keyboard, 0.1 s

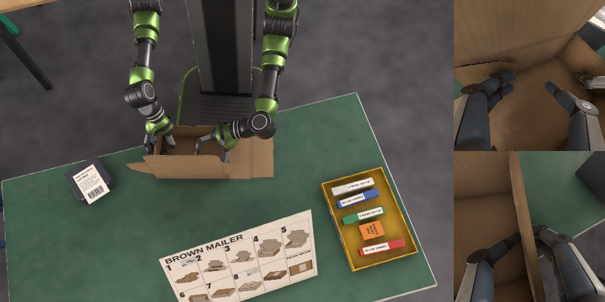R -303 1385 547, -23 86 -45, -97 -20 13, 3, tips 0 -19 142, 12 1 145, -12 1 146. L -130 1364 500, -61 59 -53, -75 -22 62, 49, tips 0 34 145, 12 -31 147, -12 -33 147. Base. Camera 2210, -4 93 37, 100 4 0

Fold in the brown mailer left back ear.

R> x3 L> d10 r1 w9
